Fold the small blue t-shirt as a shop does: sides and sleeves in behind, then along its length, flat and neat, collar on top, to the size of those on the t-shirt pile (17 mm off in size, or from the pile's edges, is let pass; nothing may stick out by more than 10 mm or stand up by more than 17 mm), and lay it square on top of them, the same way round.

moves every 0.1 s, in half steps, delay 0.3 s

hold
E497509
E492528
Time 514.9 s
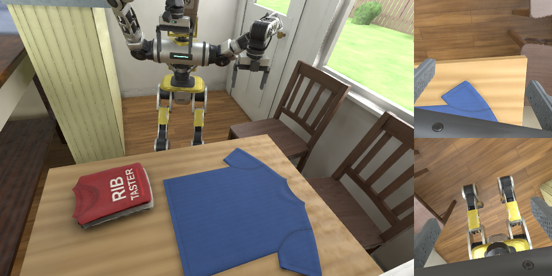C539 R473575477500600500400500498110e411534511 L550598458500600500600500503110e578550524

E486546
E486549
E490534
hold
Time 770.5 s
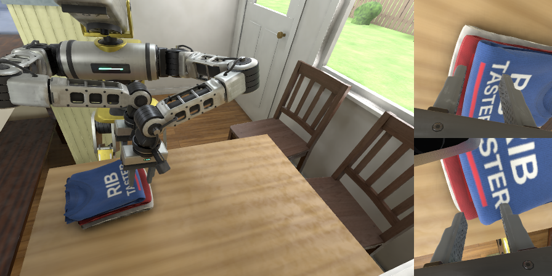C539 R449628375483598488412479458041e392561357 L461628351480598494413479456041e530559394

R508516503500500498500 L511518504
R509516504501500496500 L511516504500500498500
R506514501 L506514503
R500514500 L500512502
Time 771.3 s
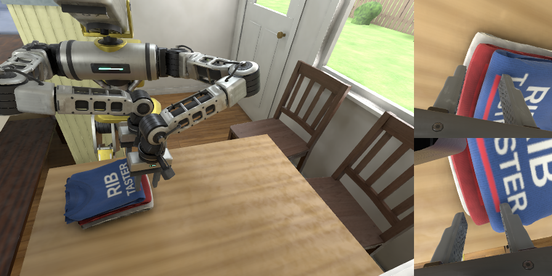C539 R452635376486598489411483457041e394565357 L465635352482598495412482456041e531562394

R492502497 L494502497
R493502495 L492502497e489492492
R494502497 L492502497e489492492
R494502497 L494502497e493496495
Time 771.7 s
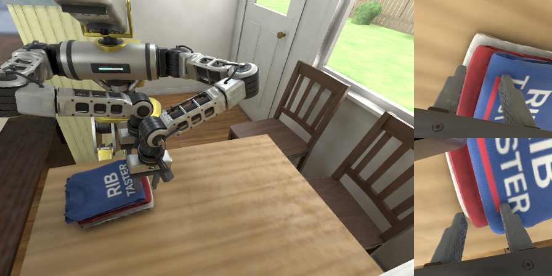C539 R451636376486598489411483457041e394566357 L464637352482598495412482456041e531563394

R492504497e496494499 L494504497e495504495
R492504497 L494504497
R494502497 L492502497
R494504497 L492502497
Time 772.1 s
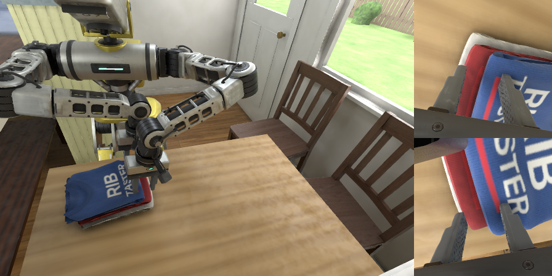C539 R450637375486598489411483457041e392566356 L463637351482598495412482456041e529562392

L496504497
R498506500 L500506498
R500508500 L500508500
R498508500 L500508500
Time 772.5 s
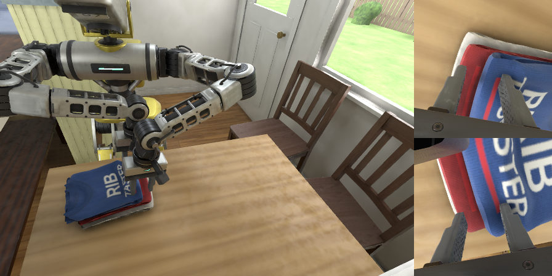C539 R449638375486598489411483457041e391565356 L461638350482598495412482456041e528562391

R498506500 L498506500
R500506500 L498506500
R500508500 L500508500
R500508500 L500508500
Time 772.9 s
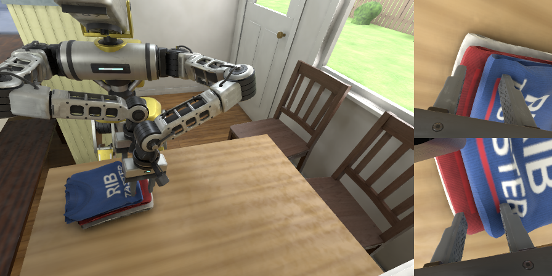C539 R448639375486598489411483457041e391566356 L461639350482598495412482456041e528563391

L500506498500500498500
hold
hold
L500502500500500500500
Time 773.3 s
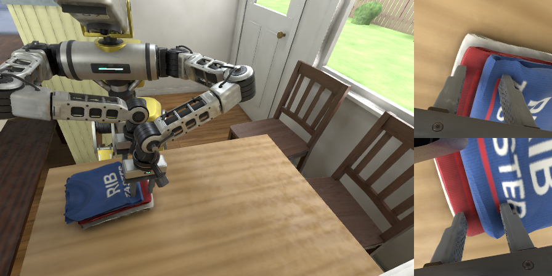C539 R448640375486598489411483457041e391566356 L461640350482598495412482456041e528564391

R498502498500500500495 L500502500500500500495
R496502497500500502500 L498502498500500502500
R496502497499500504495 L498502498497500504494
R496502497497500506500 L498502498497500504500
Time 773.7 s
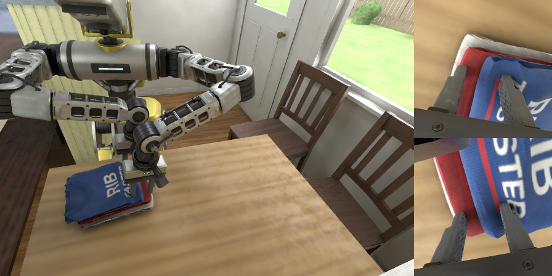C539 R448640375486598489411483457039e391566356 L461640350483598495412482456041e528564390

R496502497497500504495 L496502497499500504496
R496502497497500504500 L496502497499500504500
R496502497499500504495 L496502497497500504495
R496502497499500506500 L496502497497500504500
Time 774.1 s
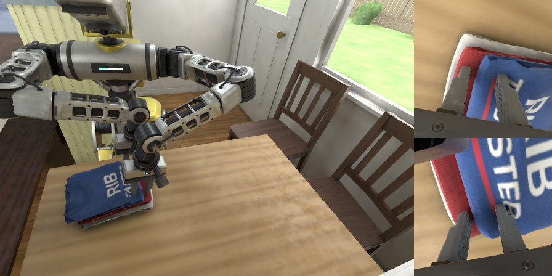C539 R447640374483598487412479458026e392566356 L460640350480598494412479456027e528564391

R494502497497500504495 L496502497497500504495
R494502497497500504500 L496502497497500506500
R496502499499500504495 L496502497499500506495
R496500497499502506500 L496502497499500504500
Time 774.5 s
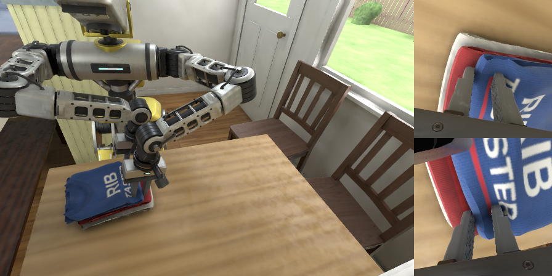C539 R447640374479597486413475458018e393566357 L459640349477597492413476457018e529565391

R494502497497502506495 L494502497497500504496
R494502497497500506500 L494502499497500504500
R492502499499500504497 L494502499497498506497
R494502499499500504500
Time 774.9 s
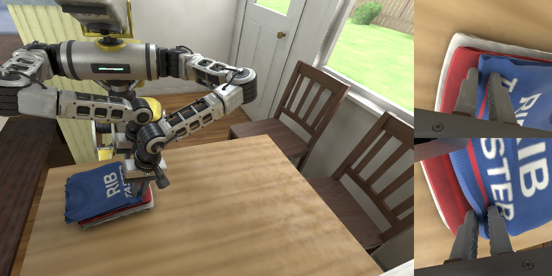C539 R446640373476596485413472459010e394565357 L459640349474596491414472457009e530566392

R496504499499500506500 L498504500499500504500
R496506499497500506500 L498504500499502506500
R496506501497500506500 L498504500497500506500
R498504502 L498502500497500504490
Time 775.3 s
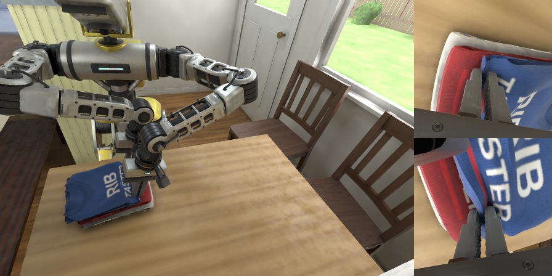C539 R445639373474595483414469459007e395565358 L458640348471595489415469457006e531567393

hold
hold
hold
hold
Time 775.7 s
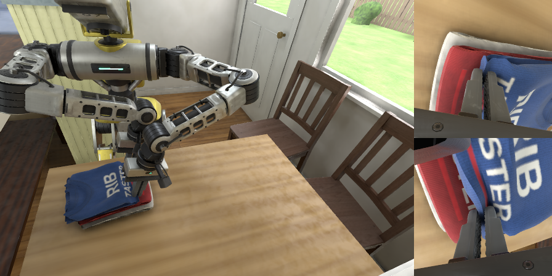C539 R445640373471594481415466460007e397564358 L458639348467594487416465458004e532567394

R498502502 L500502500
R498498502 L500500500
R498496502 L500498500
R500496502 L500496500
R500496500 L502494500
R500494500 L502494500
R502496502 L504496501
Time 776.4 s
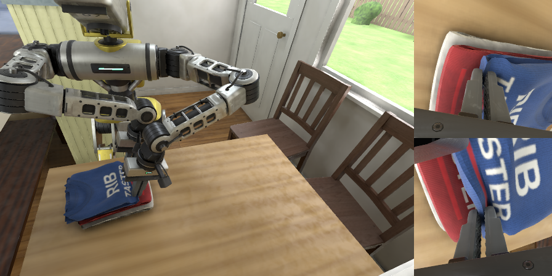C539 R445639373471594481415466460007e397564358 L458639348467594488416465458004e532567394

R506498503 L504498503
R508500503 L506500503
R508500503 L506500503
R507500505 L506500503
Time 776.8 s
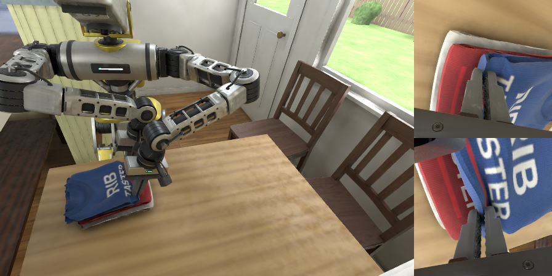C539 R445638373471594481415466460007e397564358 L458638348468594488416465458004e533567395

R507500505 L508500503
R508500503 L508500501
R508500503 L506500501
R508500503 L506500503
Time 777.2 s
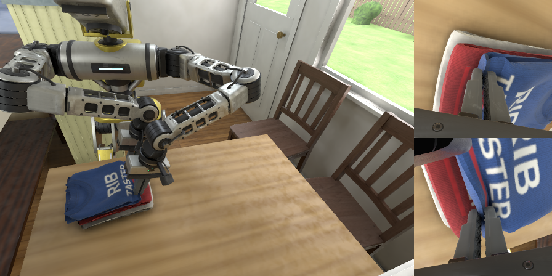C539 R447638374471594481415466460007e399564359 L459638349468594488416465458004e534567396

R508500503 L506500503
R508500503 L508500503
R506500503 L506500503
R504500503
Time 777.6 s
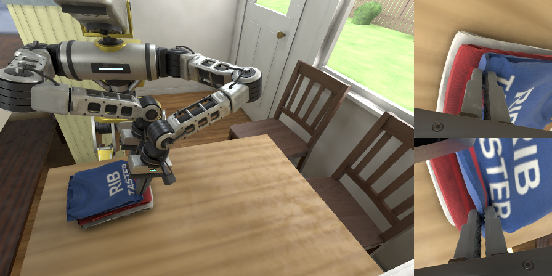C539 R448638374471594481415466460007e400564360 L460638350468594488416465458004e535567397

L502500500
hold
hold
hold
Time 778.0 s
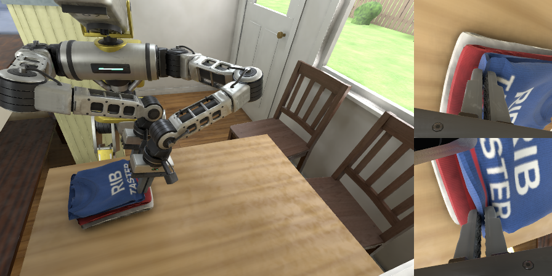C539 R449638375471594481415465460007e402564360 L461638350468594488416465458004e536567398

hold
R504500501 L502500500
R506500503 L506500501
R508500503 L508500503e503494505
R508500503 L508500503
R508500503 L508500501
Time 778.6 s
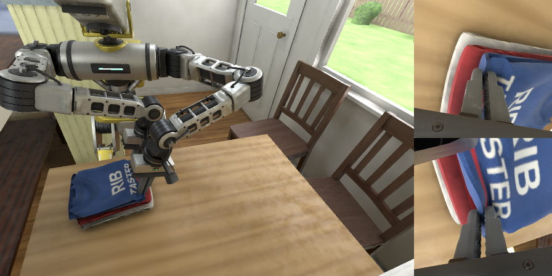C539 R450638375471594481415466460007e402564360 L462638350468594488416465458004e536567398

R508500503 L508502501
R508500503 L508500503
R508500503 L508500503
R508500503 L508500501
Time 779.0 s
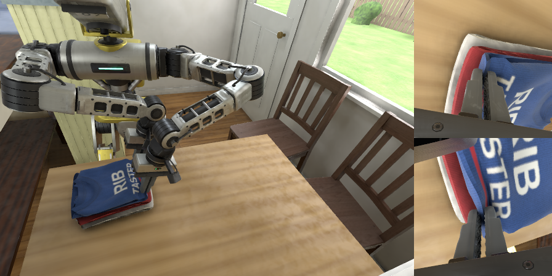C539 R451638376471594481415466460007e403564361 L464638351468594488416465458004e537566399

R508500501 L508500501
R508500501 L508500503
R508500503 L508500503
R504504503 L506504501
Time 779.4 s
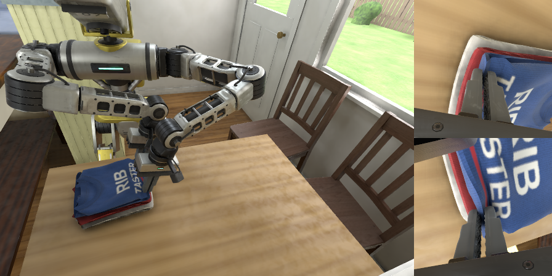C539 R453638376471594481415466460007e405565362 L465638351468594488416465458004e538566401

R502506500 L502506500
R500508500 L500508500
R502506500 L502506500
R500504500
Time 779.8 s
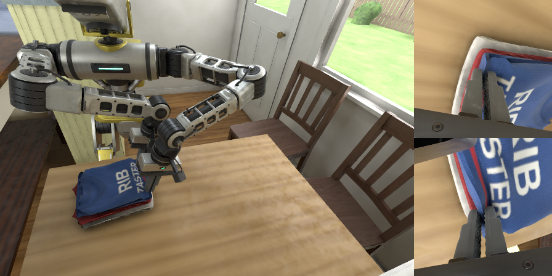C539 R454638377471594481415466460007e406565362 L466638352468594488416465458004e539567402

L500504500
R500502500
hold
L500502500502500498510
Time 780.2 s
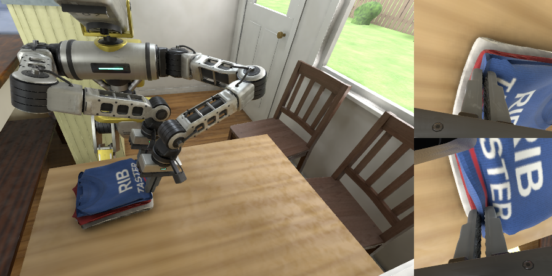C539 R454639377471594481415466460007e406566362 L467639352467594487416465458004e539567402

L502502500502500498503
R502502502500500500504 L504500501500500500497
R504500503
R506500503502500500509 L504500501500500500505
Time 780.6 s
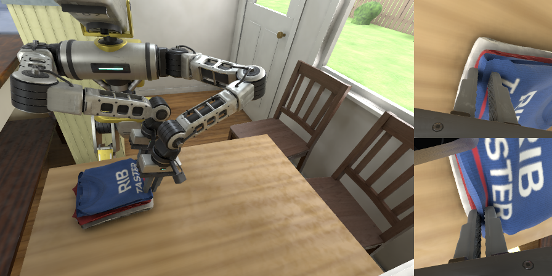C539 R455639377471594481415465460007e406566362 L467639352468594488416466457012e539567402

L504498501
R504500501500500500506 L504498503500500500506
R506498503 L504498503
R506498503 L504500503
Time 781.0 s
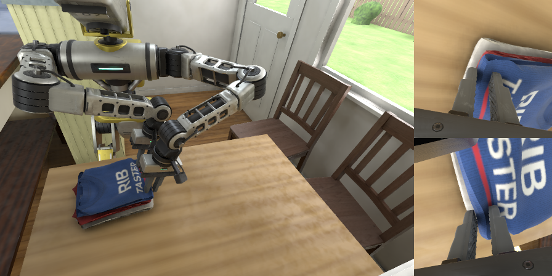C539 R455639377470594482415466459016e407566363 L467639352468594488416466458016e539567402

R506498503503500494500 L506500503503500496500
R508500503504500491500 L509500504504500491500
R509500504504500489500 L509498504504500489500
R509500506506500491500 L509498506506500489500
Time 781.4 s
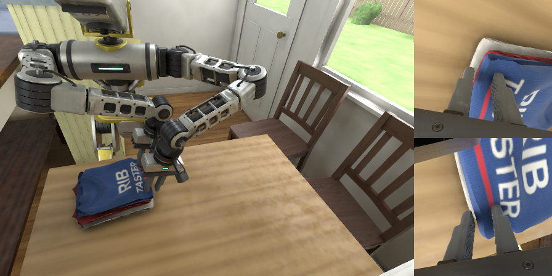C539 R456639378471594482415466459022e408566363 L468639353468594488416466458022e540567403

R509500504506500491500 L509500506506500491500
R509498504506500489500 L509500504506500491500
R511498506504500489500 L509500504504500489500
R509500506504500491500 L509500504504500489500
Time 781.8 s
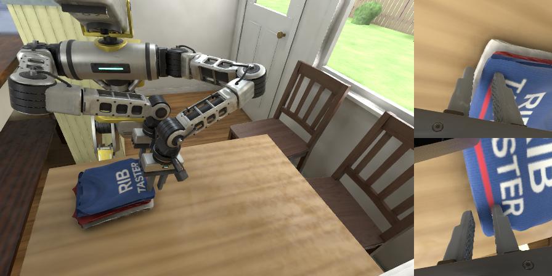C539 R458639379478596486413474458022e406566362 L470638354476597492414475456022e538566402

R509502504503500494500 L511500506
R511502504 L511500506e503492507
R513502506 L511502506
R511500506 L511502506
